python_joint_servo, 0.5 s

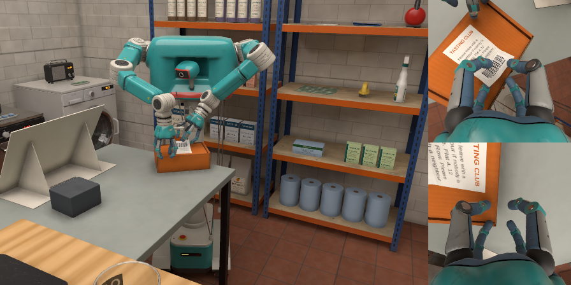R joints 78 20 -84 59 87 -74 81, 533 -80 886, 0 0 -100, 89 -46 -1, 43, tips 0 -28 123, 28 0 123, 0 28 123, -27 0 123. L joints 92 28 -116 114 16 -36 -111, 390 -21 901, 35 -54 -76, -2 -82 58, 37, tips 0 25 123, 25 0 123, 0 -25 123, -25 0 123. Torso joints 517. Base. Camera 1886 114 1424, -94 0 -34, 0 100 2
right.servo_j([1.355, 0.354, -1.468, 1.024, 1.515, -1.287, 1.408])
right.gripper.move(0.043)
right.move_thumb(0.000, -0.028, 0.123)
right.move_index(0.028, 0.000, 0.123)
right.move_middle(0.000, 0.028, 0.123)
right.move_ring(-0.027, 0.000, 0.123)
left.servo_j([1.604, 0.481, -2.030, 1.981, 0.277, -0.636, -1.943])
left.gripper.move(0.037)
left.move_thumb(0.000, 0.025, 0.123)
left.move_index(0.025, 0.000, 0.123)
left.move_middle(0.000, -0.025, 0.123)
left.move_ring(-0.025, 0.000, 0.123)
torso.move(0.517)
base.move(0.000, 0.000, 0.000)

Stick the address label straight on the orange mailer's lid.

right.servo_j([1.347, 0.356, -1.470, 1.021, 1.512, -1.278, 1.401])
right.gripper.move(0.042)
right.move_thumb(0.000, -0.027, 0.123)
right.move_middle(0.000, 0.028, 0.124)
right.move_ring(-0.034, 0.000, 0.125)
left.servo_j([1.773, 0.349, -2.086, 1.902, 0.633, -0.592, -1.945])
left.gripper.move(0.052)
left.move_thumb(0.000, 0.033, 0.123)
left.move_index(0.032, 0.000, 0.123)
left.move_middle(0.000, -0.032, 0.123)
left.move_ring(-0.032, 0.000, 0.123)
base.move(0.000, 0.000, -0.001)
